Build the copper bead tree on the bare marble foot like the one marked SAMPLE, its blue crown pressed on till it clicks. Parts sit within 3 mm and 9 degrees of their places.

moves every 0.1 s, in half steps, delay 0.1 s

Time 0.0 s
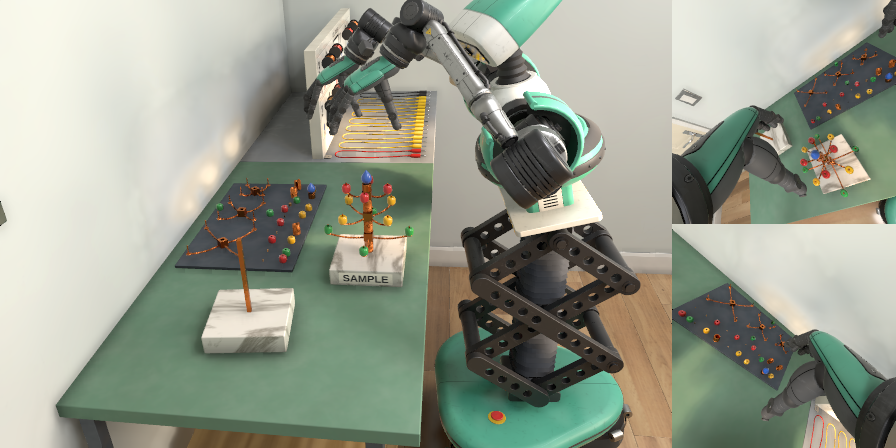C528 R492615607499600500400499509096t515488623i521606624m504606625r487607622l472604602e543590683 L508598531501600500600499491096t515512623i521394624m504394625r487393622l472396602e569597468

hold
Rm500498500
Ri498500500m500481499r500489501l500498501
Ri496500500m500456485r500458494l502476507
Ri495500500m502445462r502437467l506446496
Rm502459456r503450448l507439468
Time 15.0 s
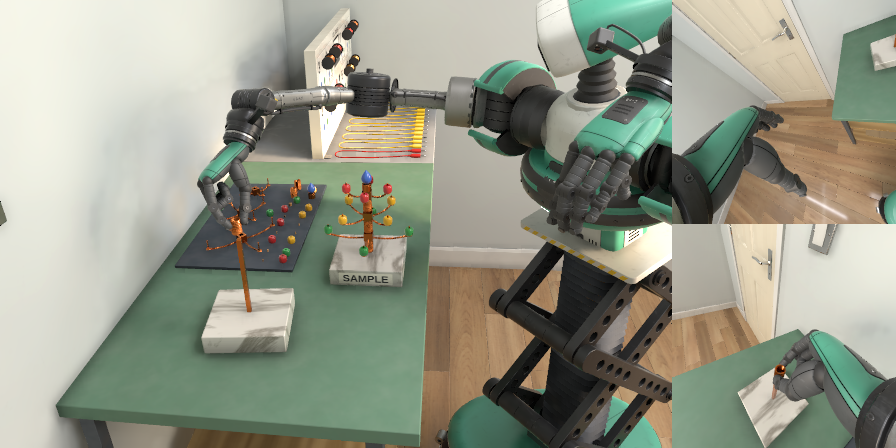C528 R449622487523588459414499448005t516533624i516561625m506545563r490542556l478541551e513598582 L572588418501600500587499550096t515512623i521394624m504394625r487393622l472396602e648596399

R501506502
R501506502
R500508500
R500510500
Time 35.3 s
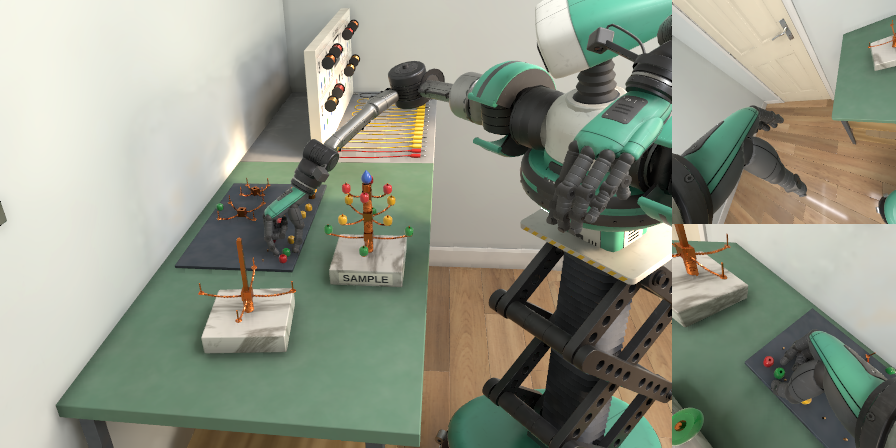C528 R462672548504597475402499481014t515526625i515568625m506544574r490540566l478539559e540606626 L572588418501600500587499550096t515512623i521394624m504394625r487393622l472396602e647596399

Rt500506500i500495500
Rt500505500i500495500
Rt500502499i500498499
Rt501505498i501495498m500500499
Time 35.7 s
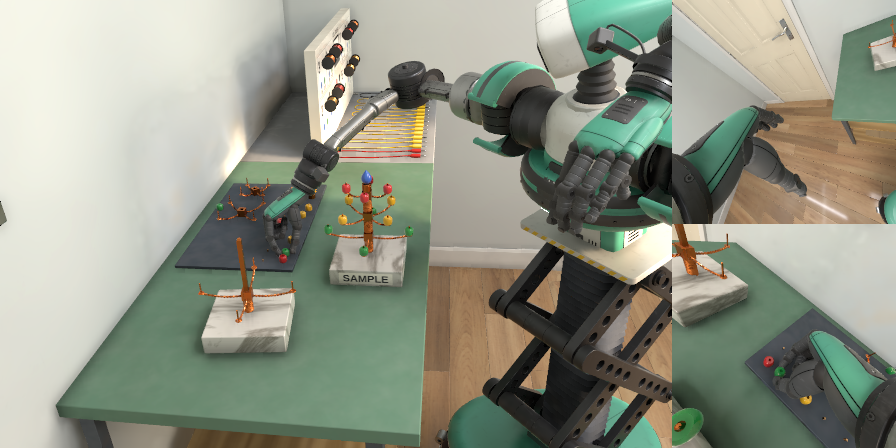C528 R462672548504597475402499481006t515533625i515563626m506544574r490540566l478539559e540606626 L572588418501600500587499550096t515512623i521394624m504394625r487393622l472396602e647596399

R500498500t501510497i501491497m500500497r500500497l501501498
R500482500t501512496i501489497
R499462498m500500497r500500497l501501497
R492448486i502489497m500500497r500500497
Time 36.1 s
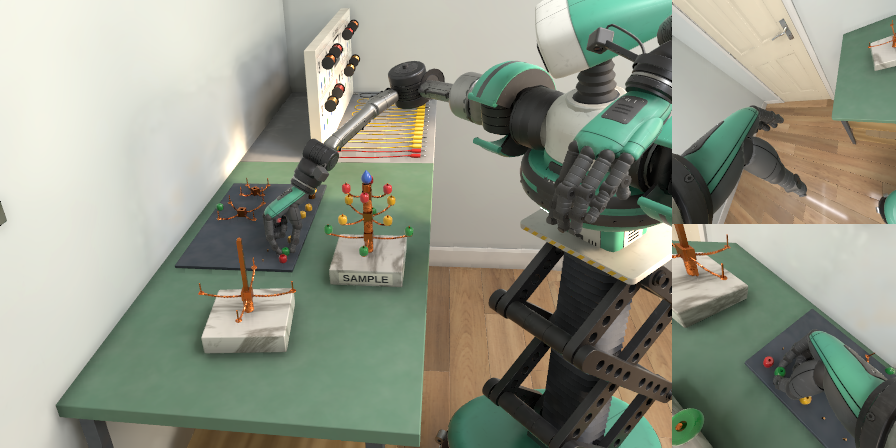C528 R462671548504597475402499481004t515534624i515562625m506544572r490540564l479540558e541606626 L572588418501600500587499550096t515512623i521394624m504394625r487393622l472396602e647596399

R482442468m500500497l500500498
R468448445m500500497r500500497l500500498
R454460428e439496447
R450468419t502511497m500500497r500501497l500501498
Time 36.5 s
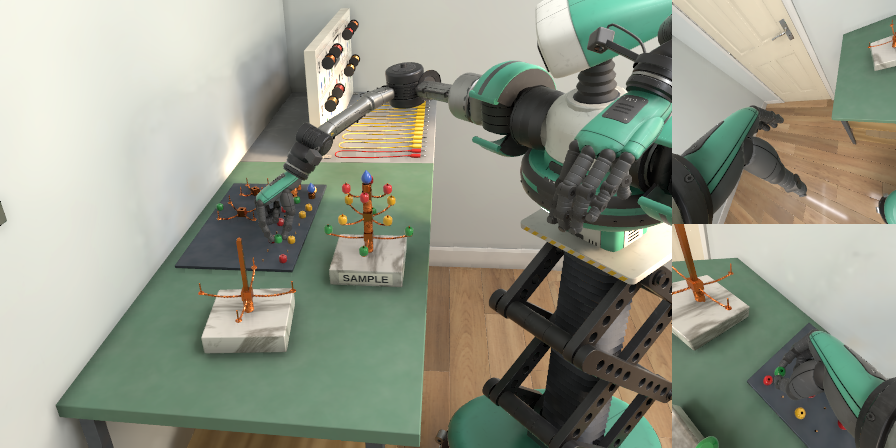C528 R458660541504597475402499481004t514534624i516561625m506544568r490540561l479540555e536606622 L572588418501600500587499550096t515512623i521394624m504394625r487393622l472396602e647596399

R449470417
R451476416m500500497r500501498l500501498
R450474419
R450474419m500501498r500501498l500501498
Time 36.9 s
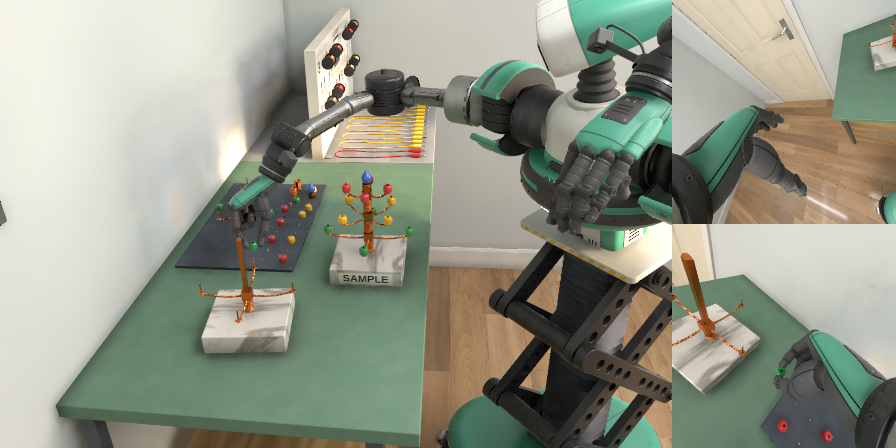C528 R447654523505597475402500480004t514534624i516561625m506544565r490541558l478541553e523605607 L572588418501600500587499550096t515512623i521394624m504394625r487393622l472396602e648596399

R451474416
R451474416
R450474419
R454480428
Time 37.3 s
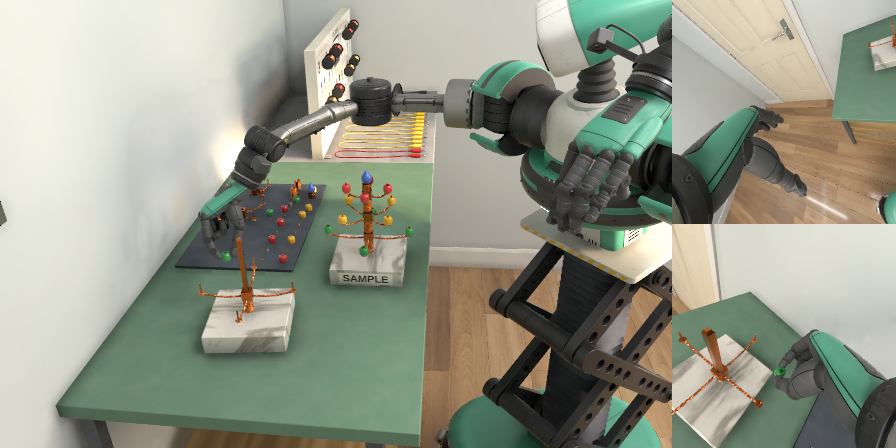C528 R436648505505597475402500480004t514534624i516561625m506545563r490542556l478542551e514604587 L572588418501600500587499550096t515512623i521394624m504394625r487393622l472396602e648596399

R461488438
R474500460
R486508479
R494508493t503511497m500500499r499501500
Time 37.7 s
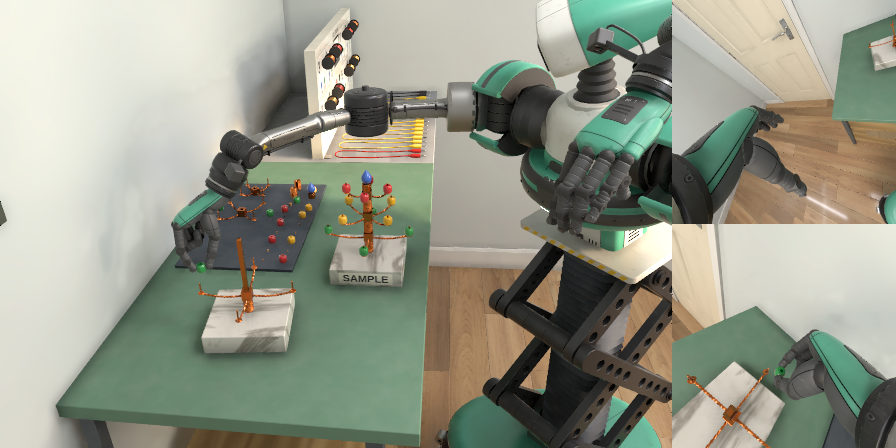C528 R428645492505597475402500480004t514534624i516561625m506545563r490542556l478542551e511604569 L572588418501600500587499550096t515512623i521394624m504394625r487393622l472396602e648596399

R498504501
hold
hold
hold
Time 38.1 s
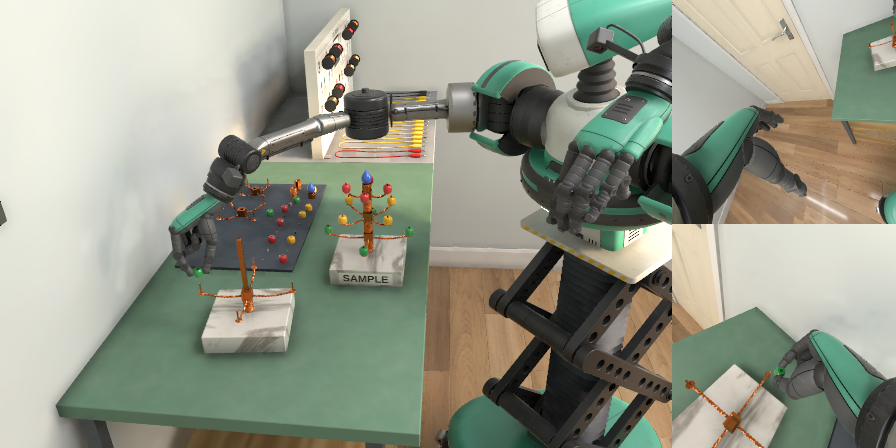C528 R428647491504597475402499481004t515534624i516561625m506545562r489543556l478542551e511604567 L572588418501600500587499550096t515512623i521394624m504394625r487393622l472396602e648596399

hold
hold
R499500502
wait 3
R504498486
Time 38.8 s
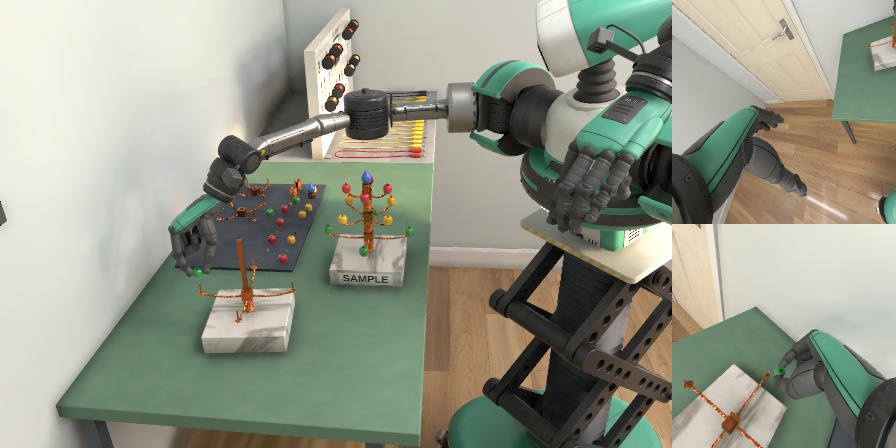C528 R427647491504597475402499481004t515534624i516561625m506545562r489543556l478542551e511604568 L572588418501600500587499550096t515512623i521394624m504394625r487393622l472396602e648596399

R505500476
R505502480
R502504493
R500506500
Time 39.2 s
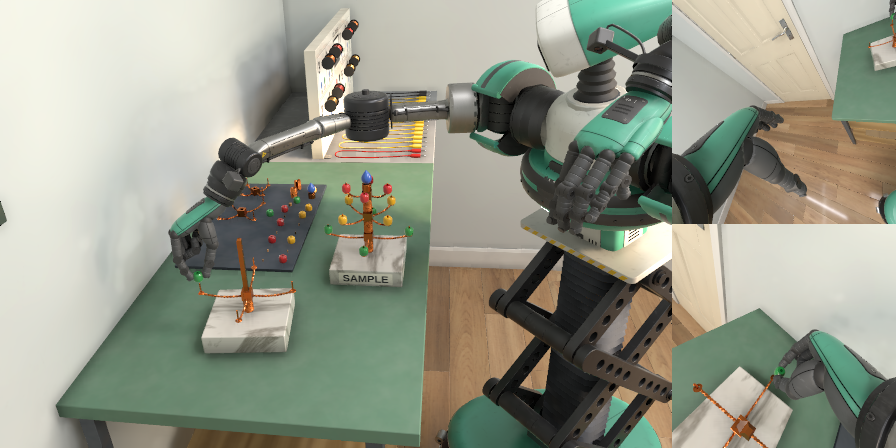C528 R428647487504597475402499481004t515534624i516561625m506545562r489543556l478542551e511604565 L572588418501600500587499550096t515512623i521394624m504394625r487393622l472396602e648596399

R499506502
R501506502
R502506499
R500506500
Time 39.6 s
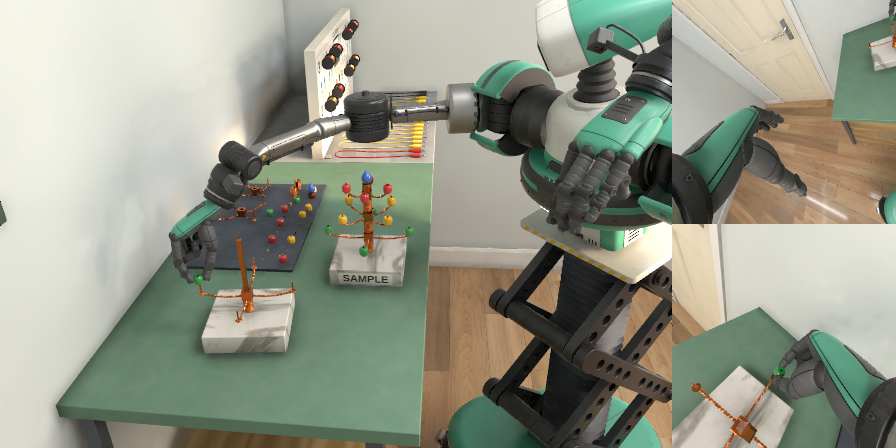C528 R428649488504597475402499481004t515534624i516561625m506545562r489543556l478542551e511605565 L572588418501600500587499550096t515512623i521394624m504394625r487393622l472396602e648596399

R500506500
R500504500
R500502500
hold
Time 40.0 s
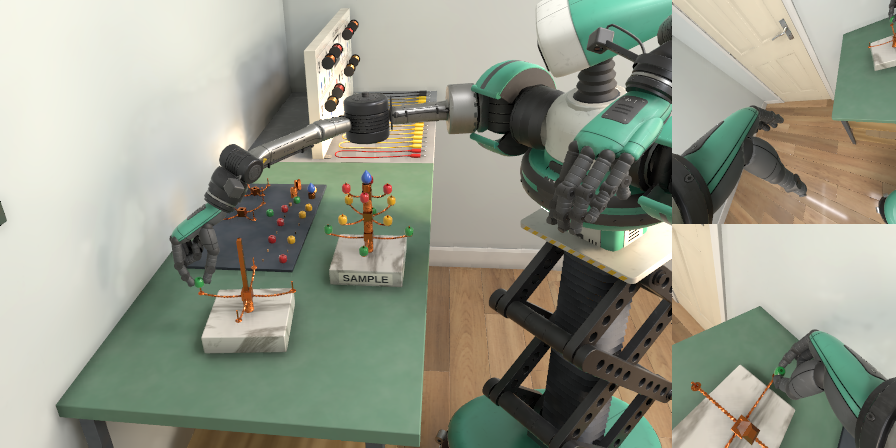C528 R428650487504597475402499481004t515534624i516561625m506545562r489543556l478542551e511605565 L572588418501600500587499550096t515512623i521394624m504394625r487393622l472396602e648596399

hold
hold
R502506501
R502514501
R502516499
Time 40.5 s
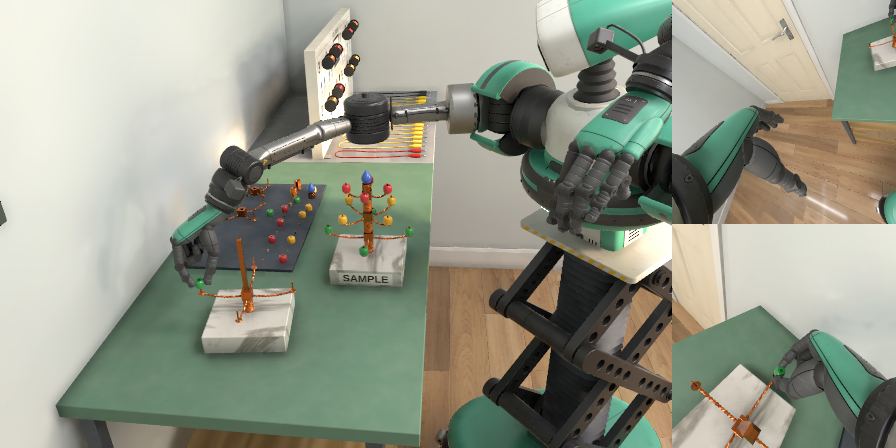C528 R428651488504597475402499481004t515534624i516561625m506545562r489543556l478542551e511606565 L572588418501600500587499550096t515512623i521394624m504394625r487393622l472396602e648596399

R500512500
hold
hold
hold
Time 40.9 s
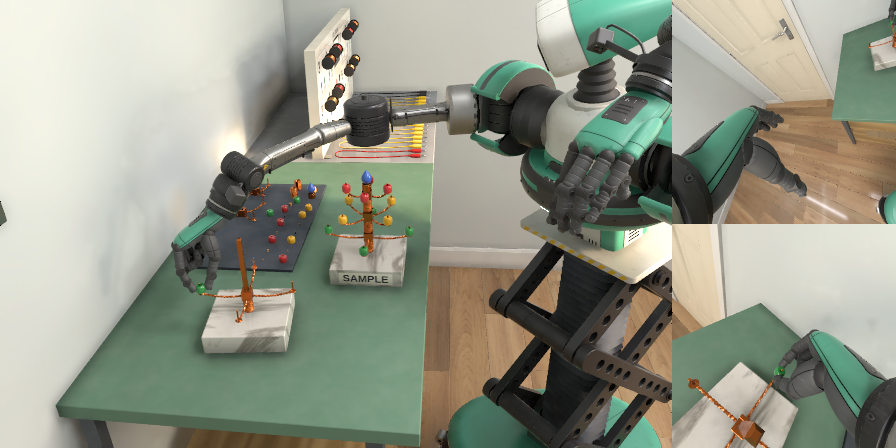C528 R428653488504597475402499481004t515534624i516561625m506545562r489543556l478542551e511607565 L572588418501600500587499550096t515512623i521394624m504394625r487393622l472396602e648596399

R500500500t501505499i500494499
Rt500501500i500499500
Rt500499500i500501500
R501496502t500499500i500502500
R500480506t500498500
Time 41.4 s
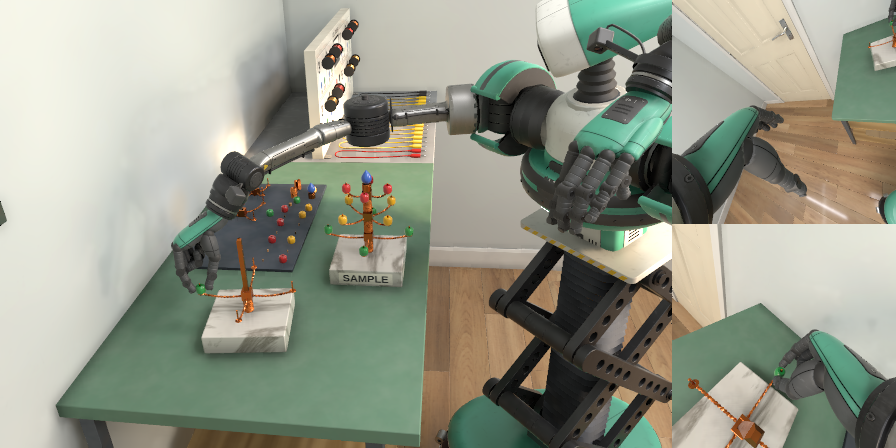C528 R428653487504597475402499481006t515533625i516563626m506545562r489543556l478542551e511607565 L572588418501600500587499550096t515512623i521394624m504394625r487393622l472396602e648596399

R498464515500502500500t500497500i500502500e500478515
R498464542500504500500t500493500i500505500m500499504r500500503l501498502
R494474573500508500500r500499504l500499503
R492488594499512498500m500499508r501497505l501498505
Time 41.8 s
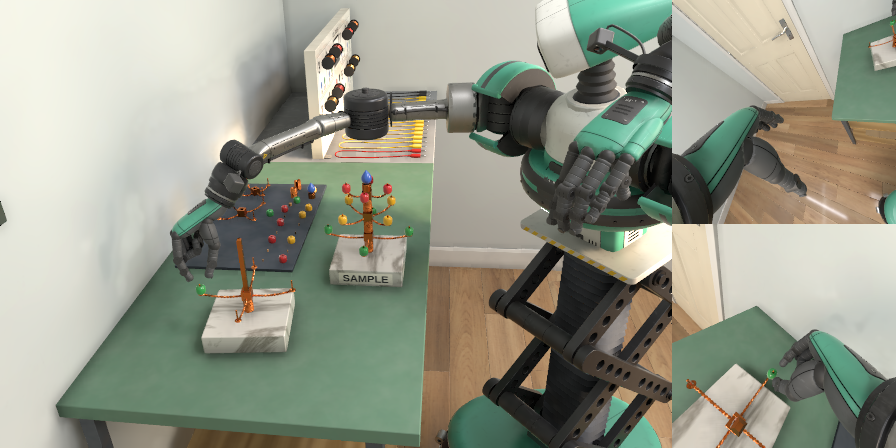C528 R428648492503597475402499482011t515529625i516566626m506545563r489543557l478542551e511604569 L572588418501600500587499550096t515512623i521394624m504394625r487393622l472396602e647596399

R492502604499512498500m500499507r500498505l500499503
R492512609500512500500m500500503r500500504
R491514607500512500500m500500502r500501503l500500502
R491512607500512500500m500500502r500500502
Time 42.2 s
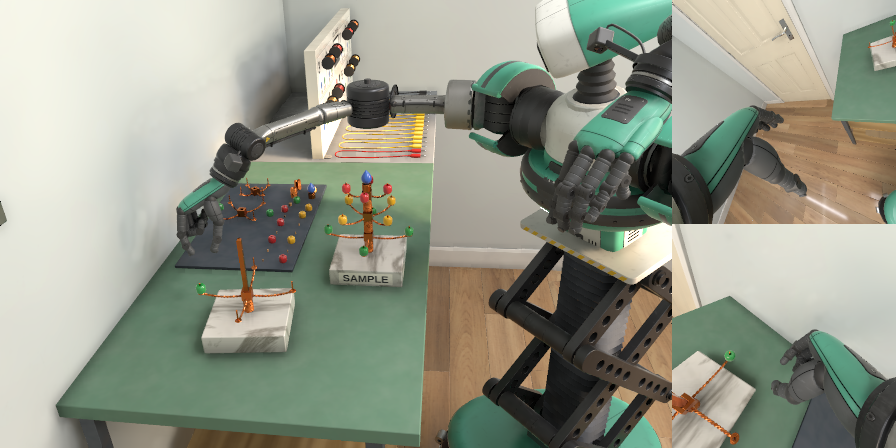C528 R426648514501597475400499491016t515525624i516569626m507543571r490540563l478540556e513604585 L572588418501600500587499550096t515512623i521394624m504394625r487393622l472396602e647596399

R493510606500514500500r500500502
R493512606500514500500m500500502l501500502
R493514606499512498500r500500501
R491514607499512498500
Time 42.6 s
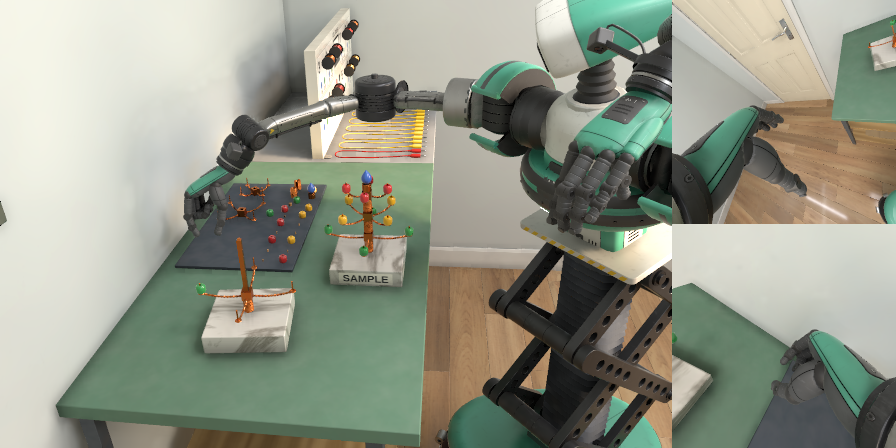C528 R424650534498597474400498500016t515525625i516569626m507543573r490541565l478540557e518605599 L572588418501600500587499550096t515512623i521394624m504394625r487393622l472396602e647596399

R491512607500514500500l500499501
R491512607500514500500
R491512607500512500500
R491512607500512500500
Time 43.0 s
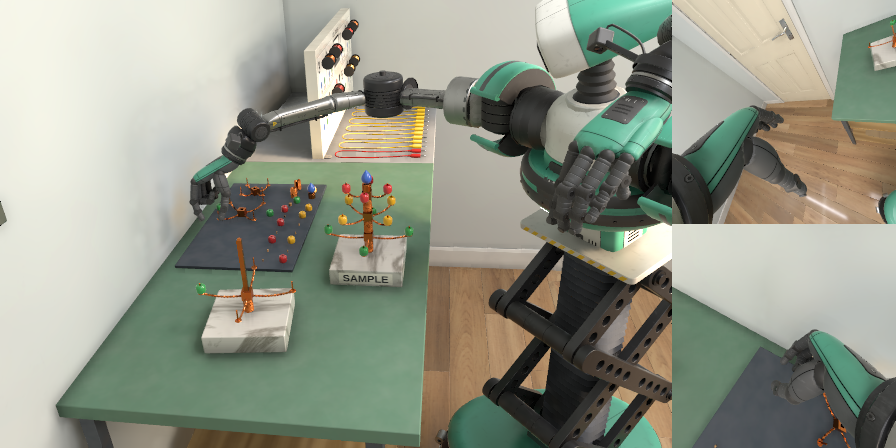C528 R421654560496597474401499511016t515525625i516569626m507543574r490540566l478539559e524606609 L572588418501600500587499550096t515512623i521394624m504394625r487393622l472396602e647596399

R493512606502514499500
R493512606502514499500
R490512605500514500500
R490512605501512502500
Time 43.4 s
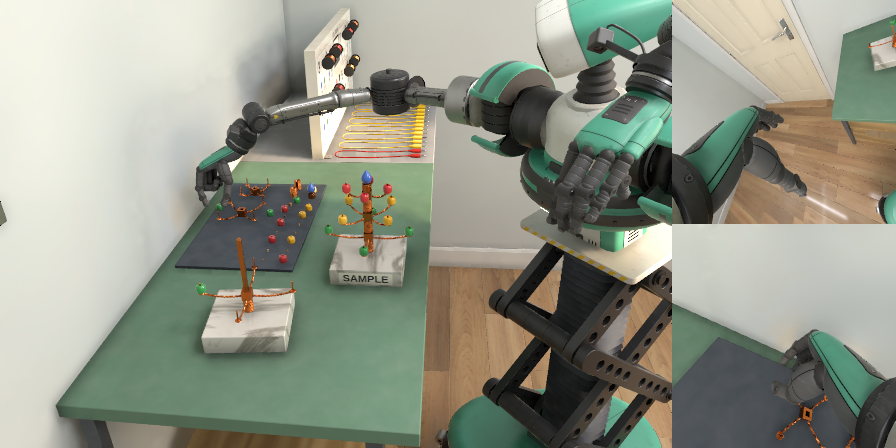C528 R420656580494597475402499520016t515525625i516569626m507543574r490540566l478539560e528606614 L572588418501600500587499550096t515512623i521394624m504394625r487393622l472396602e647596399

R492512604501512502500
R492514596500512500500
R493514583500512500500
R495516554e494498493
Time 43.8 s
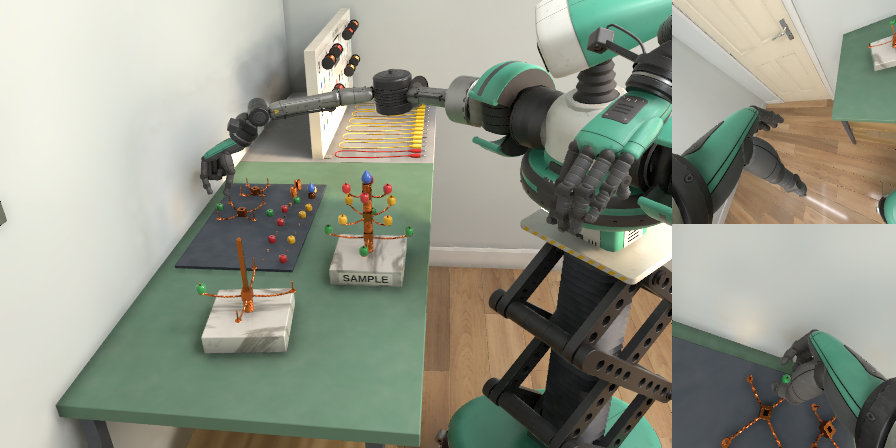C528 R417659605492597475405499530016t515525625i516569626m507543574r490540566l478539560e529607616 L572588418501600500587499550096t515512623i521394624m504394625r487393622l472396602e647596399

R496518528
R497510511
hold
hold
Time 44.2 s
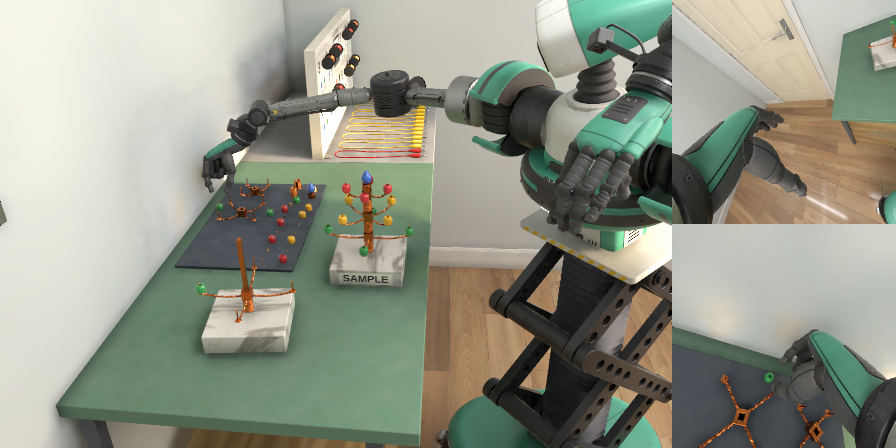C528 R416663614491597476405499533016t515525625i516569626m507543574r490540566l478539560e528608614 L572588418501600500587499550096t515512623i521394624m504394625r487393622l472396602e647596399

R500498500500502500500
hold
hold
hold
R501514496
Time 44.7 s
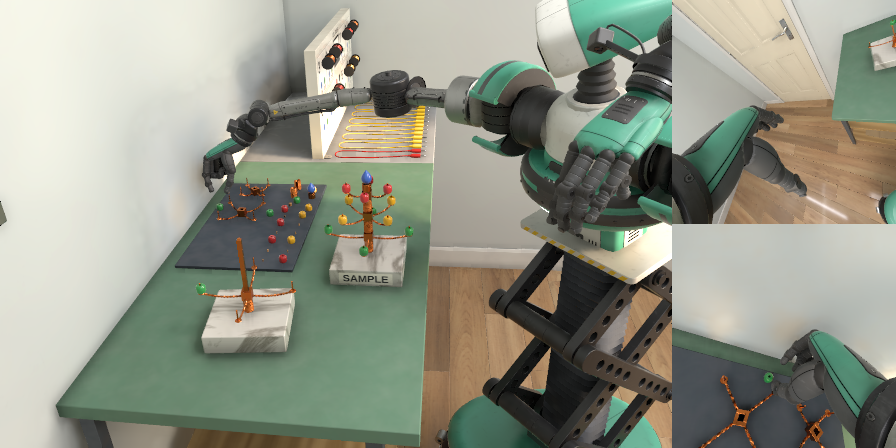C528 R416662614491597476406499533016t515525625i516569626m507543574r490540566l478539560e528608614 L572588418501600500587499550096t515512623i521394624m504394625r487393622l472396602e647596399

R500526494502498499500
R498534492
R497536490
R498532492
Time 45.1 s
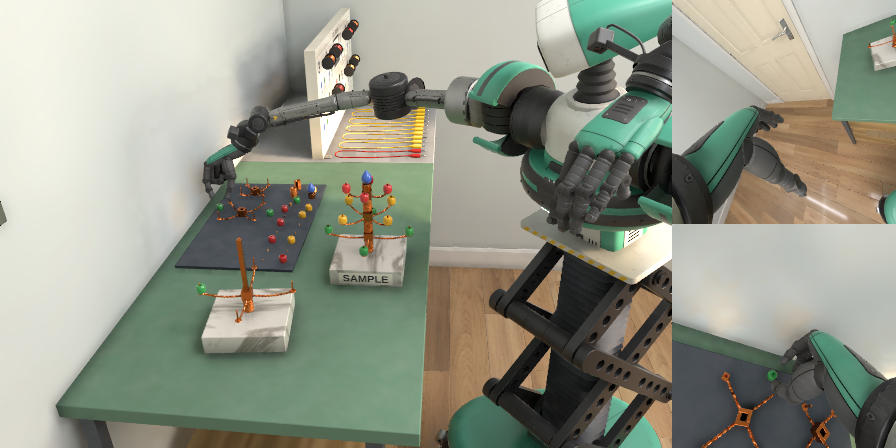C528 R416667612491597477405499532016t515525625i516569626m507543574r490540566l478539560e527609613 L572588418501600500587499550096t515512623i521394624m504394625r487393622l472396602e647596399

R498524494
hold
hold
hold
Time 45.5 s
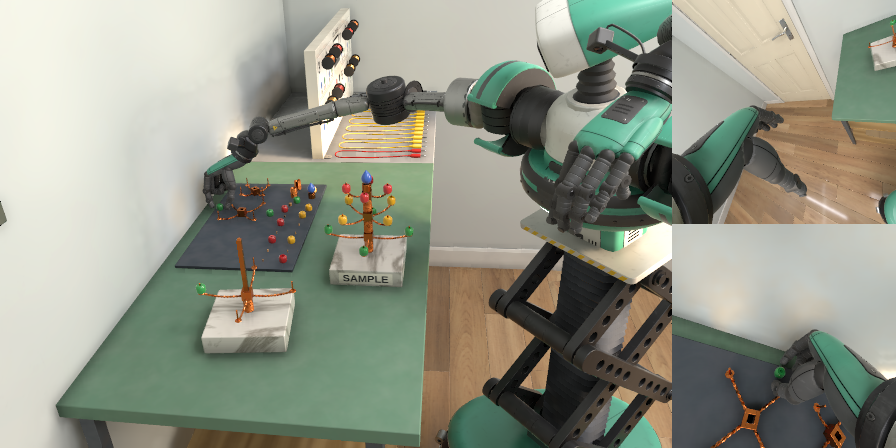C528 R415672611491597477405499532016t515525625i516569626m507543574r490540566l478539560e526611611 L572588418501600500587499550096t515512623i521394624m504394625r487393622l472396602e647596399

R500500500t500506500i500493500
R500502500
Ri500493500
Rt500505500i500492500
Rt500505500i500493500
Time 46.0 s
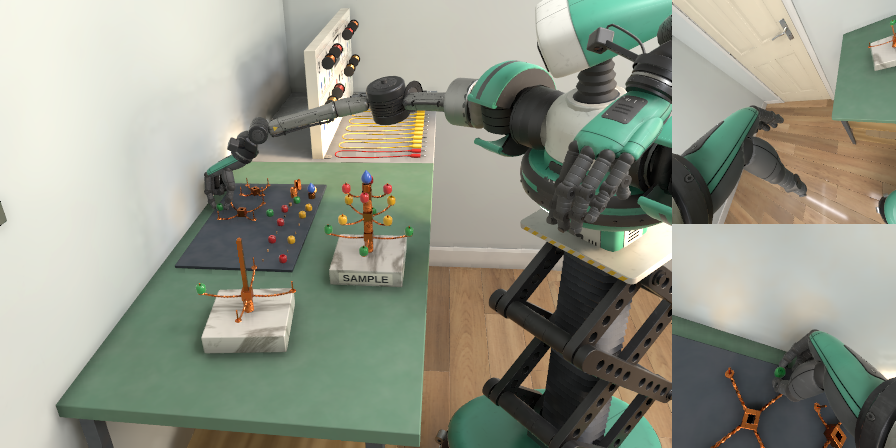C528 R415673611491597477405499532008t515530625i516563626m507543574r490540566l478539560e526611611 L572588418501600500587499550096t515512623i521394624m504394625r487393622l472396602e647596399

Rt500501500i500496499
Rt500505498i501493497r500500499l501500499
R500498500t501510497i502489496m500500497r500500497l501501498
R500480500t501514496i502488496l501501497
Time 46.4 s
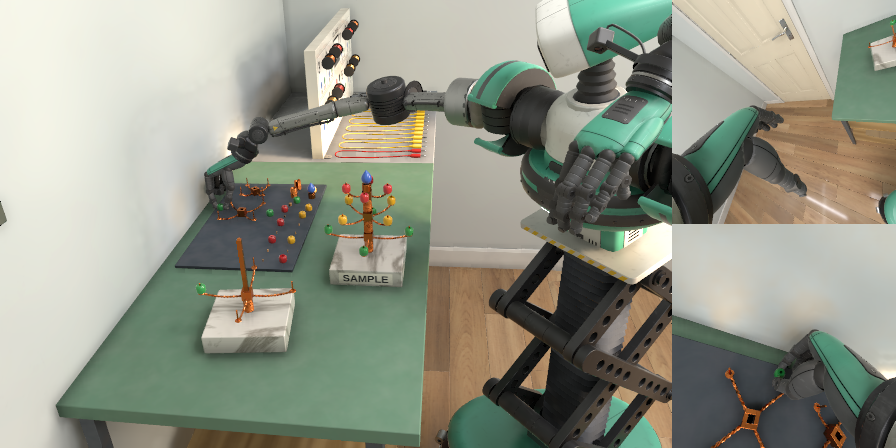C528 R415673611491597477405499532006t515530625i515559626m507543574r490540566l478539560e526611611 L572588418501600500587499550096t515512623i521394624m504394625r487393622l472396602e647596399

R501458498m500500497r500500497
R512444478i502488496m500500497r500500497l500500498
R522442452m500500497r500500497l500500498
R533456428m500500497r500500497l500500498
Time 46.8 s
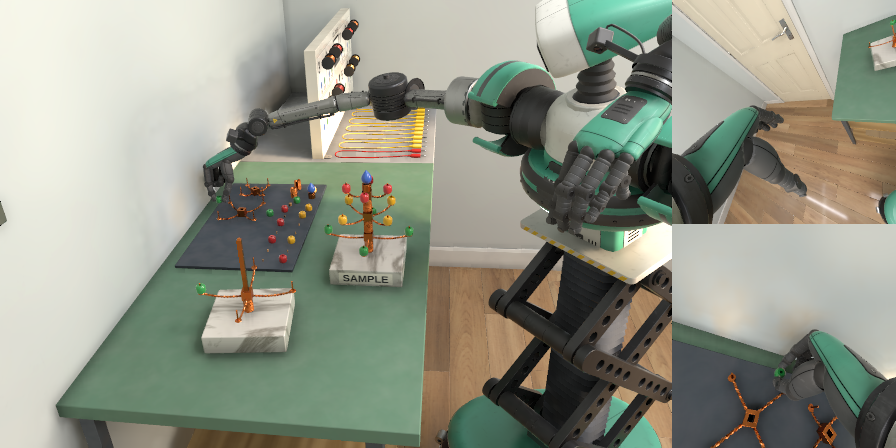C528 R416665609491597477405499532004t515532625i516559626m507543570r490540562l479540556e528608614 L572588418501600500587499550096t515512623i521394624m504394625r487393622l472396602e647596399

R541472411
R543482402t502513496m500500497r500501497l500501498
R545484402
R545486402
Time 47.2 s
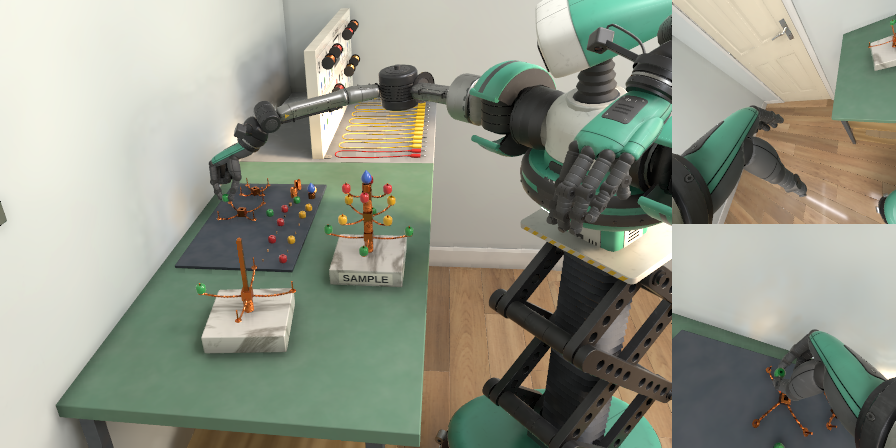C528 R423659594490597477406498533005t515532625i516559626m507544567r490540560l479540554e534606620 L572588418501600500587499550096t515512623i521394624m504394625r487393622l472396602e647596399

R545486402m500501497r500501498l500501498
R545486402
R545486402
R545488402r499501499
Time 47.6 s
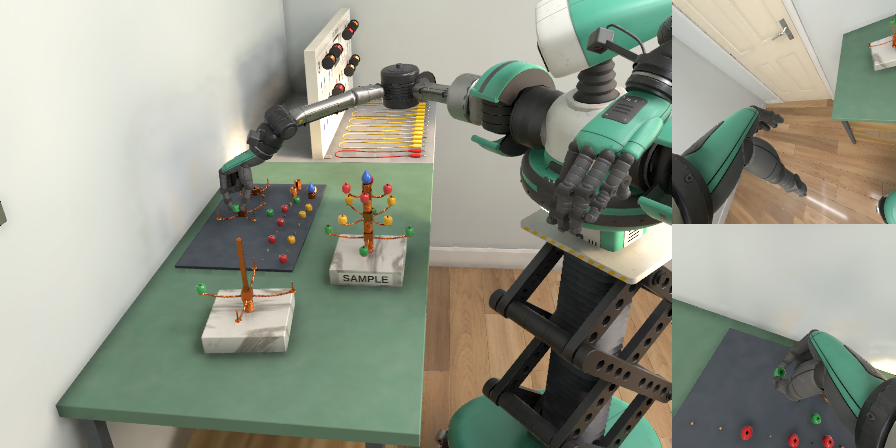C528 R434655570490597477406498533005t515532624i516559626m507545564r490542557l478541551e534605621 L572588418501600500587499550096t515512623i521394624m504394625r487393622l472396602e647596399

R545486402e474494476
R543486402
R543484402502500499500
R545486402
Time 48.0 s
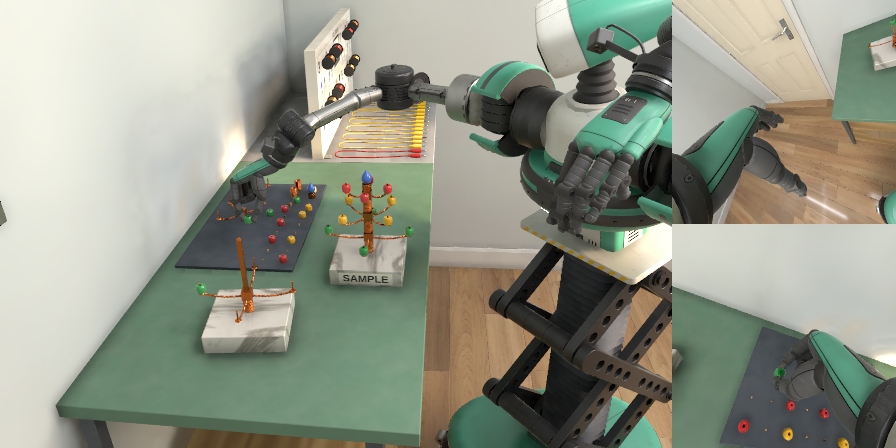C528 R444652549490597476405498533005t515532624i516559626m507545563r490543556l478542551e530605616 L572588418501600500587499550096t515512623i521394624m504394625r487393622l472396602e647596399

R545486402
R545486402
R545486402
R545486402e466490441
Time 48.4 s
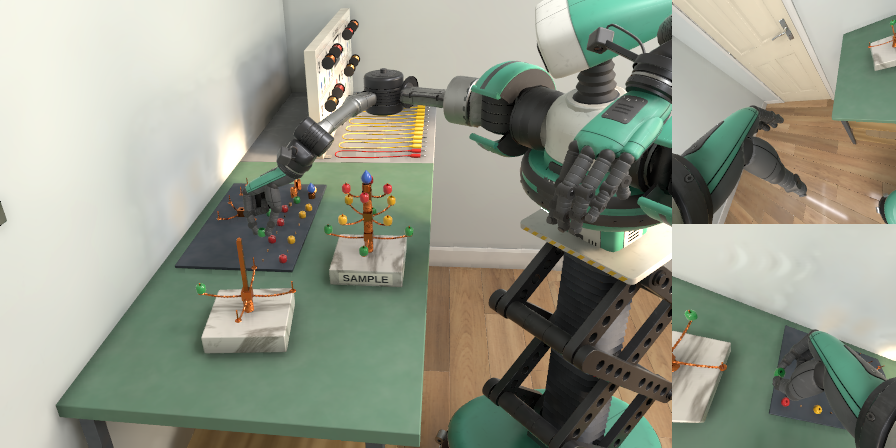C528 R454649527490597477406498533005t515532624i516559626m507545563r490543556l478542551e522605606 L572588418501600500587499550096t515512623i521394624m504394625r487393622l472396602e647596399

R543486402
R543484402
R543486404
R541488411
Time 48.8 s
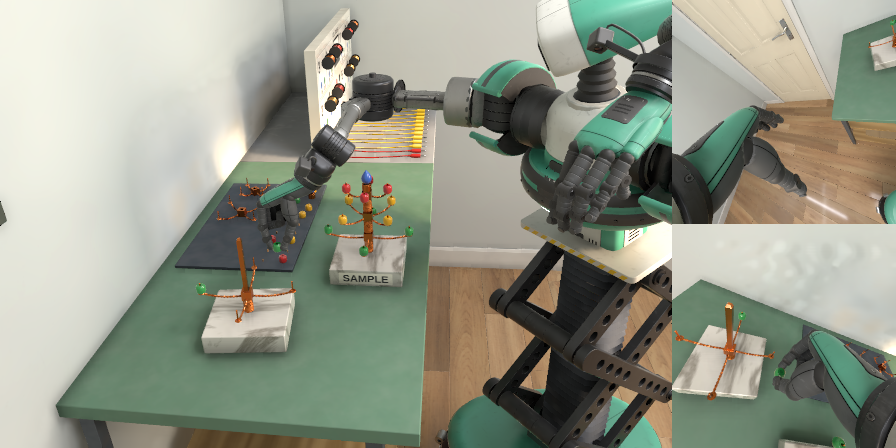C528 R462646509490597477406498533005t515532624i516559626m507545563r490543556l478542551e515603591 L572588418501600500587499550096t515512623i521394624m504394625r487393622l472396602e648596399

R534494424
R525504449
R513512473
R505510490
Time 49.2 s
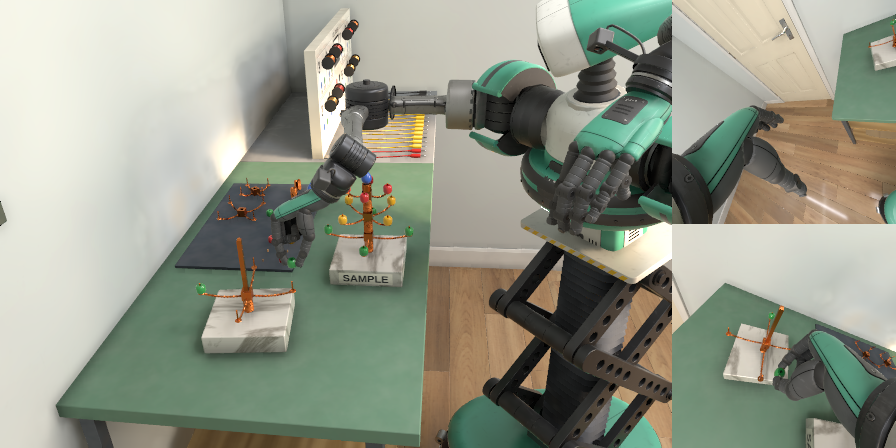C528 R471645490491597477406498533005t515532624i516559626m507545563r490543556l478542551e512603578 L572588418501600500587499550096t515512623i521394624m504394625r487393622l472396602e648596399

R501504498
hold
hold
hold
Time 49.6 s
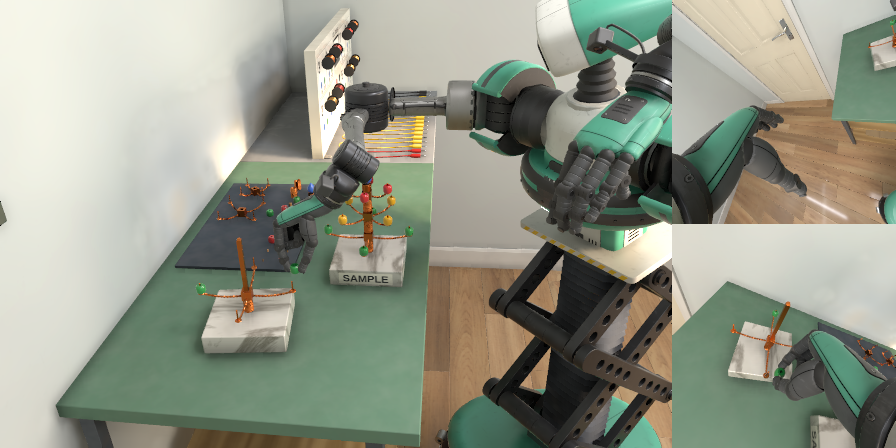C528 R472647488491597477406499533005t515532624i516559626m507545563r490543556l478542551e511603576 L572588418501600500587499550096t515512623i521394624m504394625r487393622l472396602e648596399

R495500491
R493502481
R494502481
R494502485
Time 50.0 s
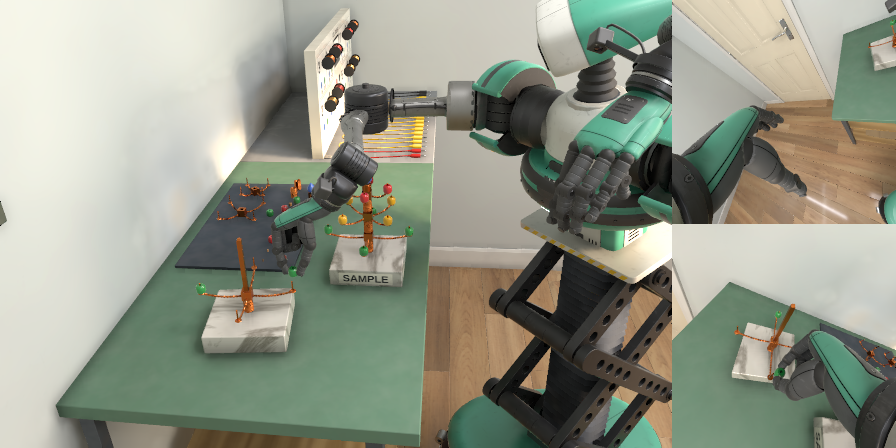C528 R471647486491597477405499533005t515532624i516559626m507545563r490543556l478542551e511603574 L572588418501600500587499550096t515512623i521394624m504394625r487393622l472396602e648596399

R498502492
R499504498
R500506500
R500506500
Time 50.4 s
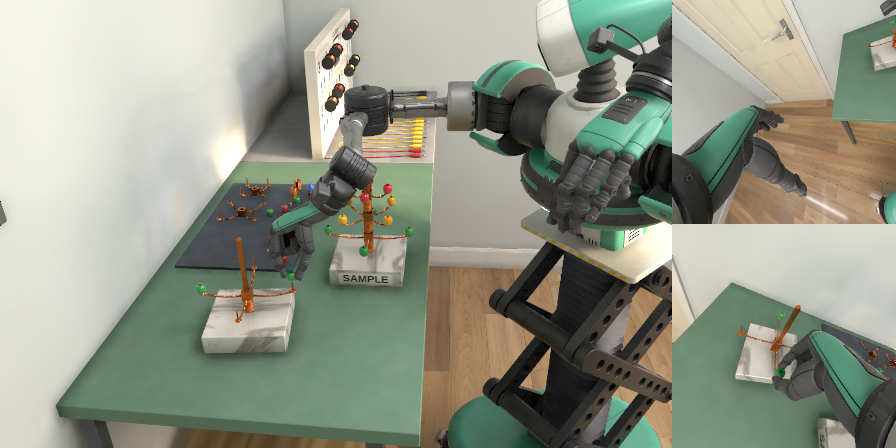C528 R470648484491597477405499533005t515532624i516559626m507545563r490543556l478542551e511604572 L572588418501600500587499550096t515512623i521394624m504394625r487393622l472396602e648596399

R501506502
R501508502
R500508500
R500508500
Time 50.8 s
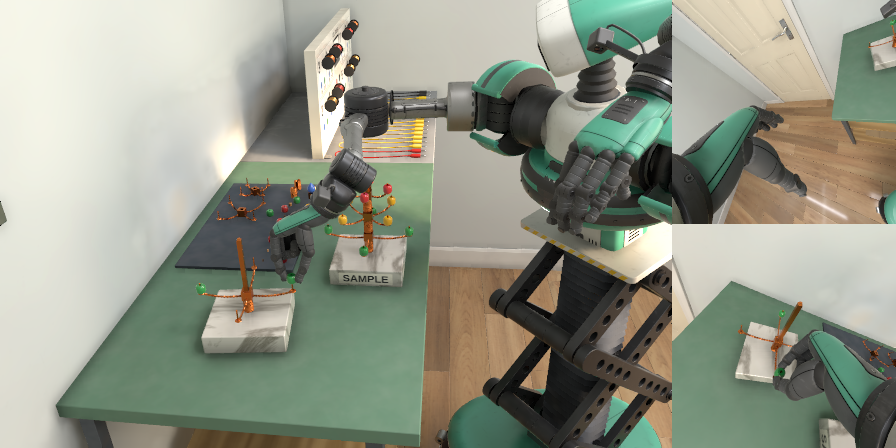C528 R470649485491597477405499533005t515532624i516559626m507545563r490543556l478542551e511604572 L572588418501600500587499550096t515512623i521394624m504394625r487393622l472396602e648596399

hold
R500502500
hold
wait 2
R501506502
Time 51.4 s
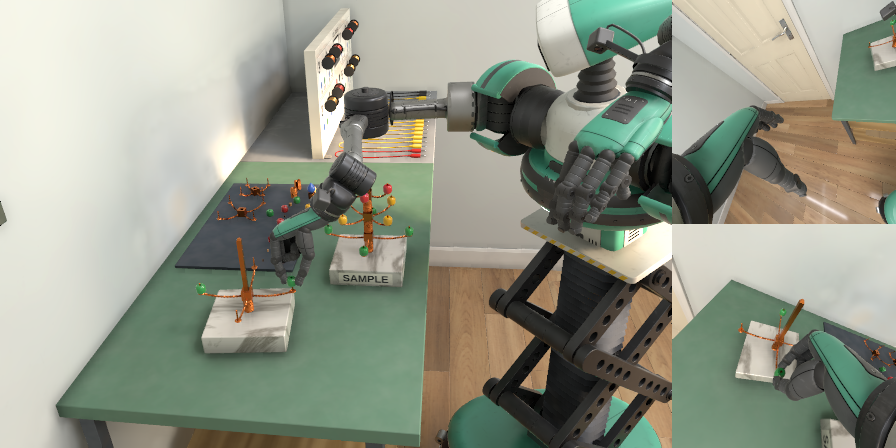C528 R470651484491597477405499533005t515532624i516559626m507545563r490543556l478542551e511605572 L572588418501600500587499550096t515512623i521394624m504394625r487393622l472396602e648596399

R501512502
R501512502
R501508502
hold
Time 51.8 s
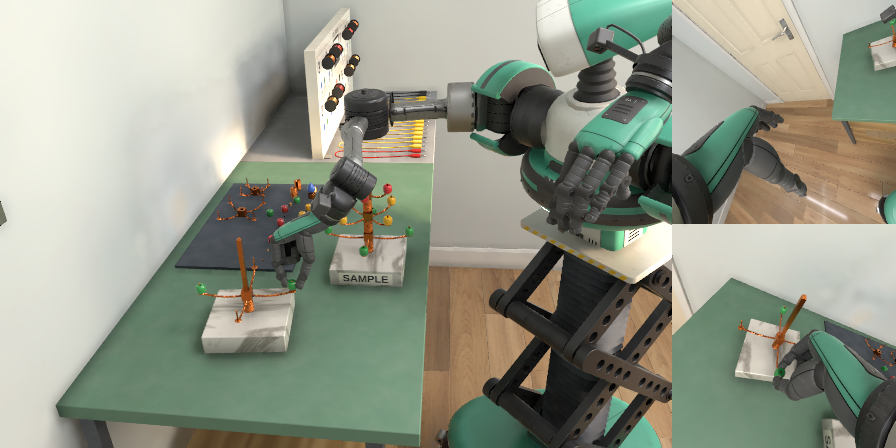C528 R470653485491597477405499533005t515532624i516559626m507545563r490543556l478542551e511606572 L572588418501600500587499550096t515512623i521394624m504394625r487393622l472396602e648596399

R502502499
hold
R500500500
Rt500509497i501491497
Rt500503499i500497499
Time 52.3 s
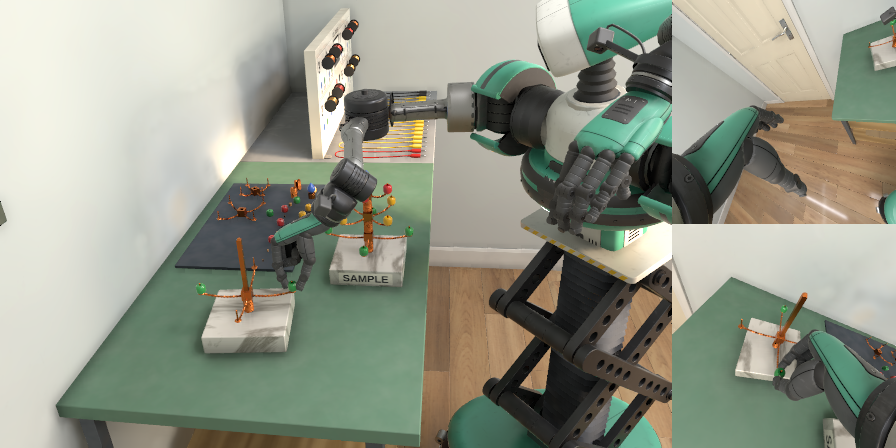C528 R470653485491597477405499533005t515532624i516559626m507545563r490543556l478542551e511606572 L572588418501600500587499550096t515512623i521394624m504394625r487393622l472396602e648596399

R500500500t500499500i500501500
Ri500501500
R501498502t500498500i500502500
R504480505t500498500i500502500
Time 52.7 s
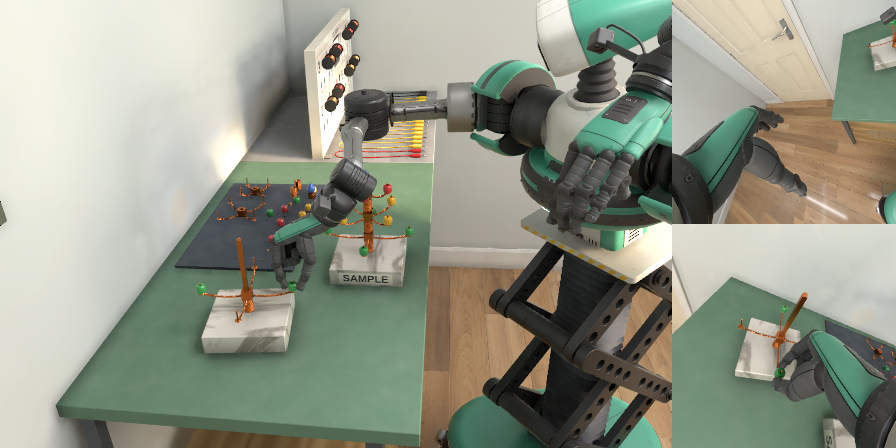C528 R470653485491597477405499533008t515530625i516561626m507545563r490543556l478542551e511606572 L572588418501600500587499550096t515512623i521394624m504394625r487393622l472396602e648596399

R502462516t500495500i499507500m500500502r500499501l500499501
R498462544500502500500t500494500i499508500m500498504r501497503l500500503
R492476575500504500500t500497500m500499507r500498506l500499503
R486494596500504500500i500502499m500500504r500499504l501498506
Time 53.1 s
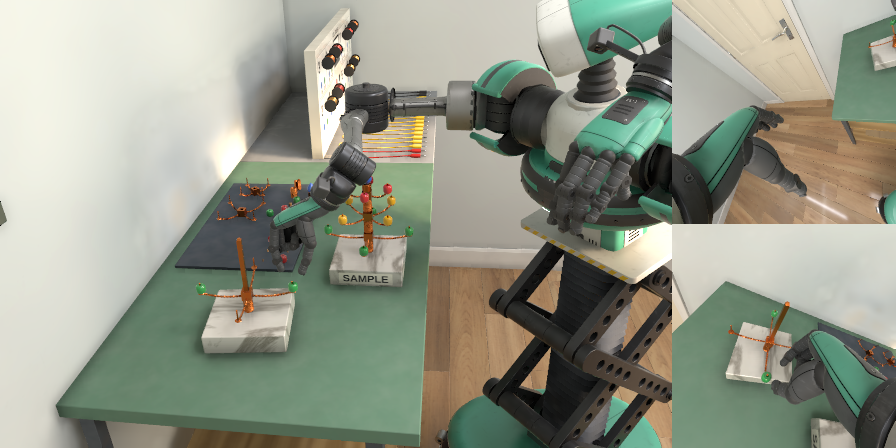C528 R470647491490597477406498534016t515525624i515568626m507543566r490540558l478541553e511604577 L572588418501600500587499550096t515512623i521394624m504394625r487393622l472396602e648596399

R482506605500504500500m500500503r500500503
R483512607500504500500m499500502r500500502l500500503
R483514607500504500500r500500502l500500502
R483514607500504500500m500500502r500500502
